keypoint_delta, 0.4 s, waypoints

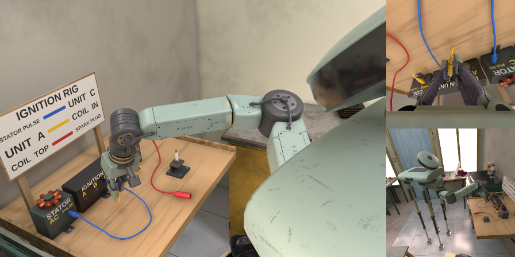R -250 570 697, -31 91 27, -79 -8 -61, 12. Camera 648, -3 49 87, 100 6 0

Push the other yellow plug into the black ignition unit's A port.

R463519479505509471536516475
